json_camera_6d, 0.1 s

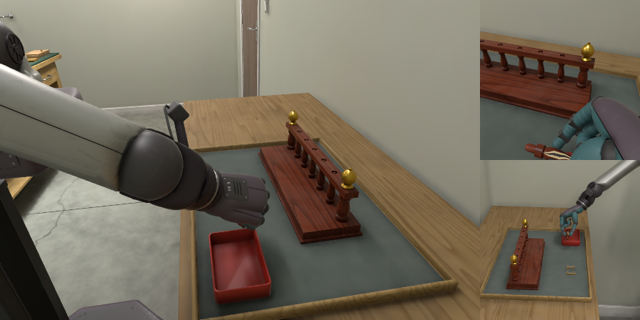R 0 84 528, -5 48 87, 99 -8 10, 5, tips 15 33 124, 16 60 125, 7 44 64, -10 42 57, -22 41 52. Base. Camera 1265, -2 -88 -48
{"arm": {"position": [0.000, 0.084, 0.528], "rotation": [-0.115, -0.871, 0.477, 0.992, -0.078, 0.097], "gripper": 0.005, "thumb": [0.015, 0.033, 0.124], "index": [0.016, 0.060, 0.125], "middle": [0.007, 0.044, 0.064], "ring": [-0.010, 0.042, 0.057], "little": [-0.022, 0.041, 0.052]}, "base": [0.000, 0.000, 0.000]}

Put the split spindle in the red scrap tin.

{"arm": {"position": [-0.005, 0.114, 0.479], "rotation": [-0.131, -0.855, 0.502, 0.990, -0.086, 0.112], "gripper": 0.000, "thumb": [0.016, 0.039, 0.123], "index": [0.017, 0.054, 0.123], "middle": [0.006, 0.045, 0.064], "ring": [-0.010, 0.043, 0.057], "little": [-0.021, 0.041, 0.053]}, "base": [0.000, 0.000, 0.000]}
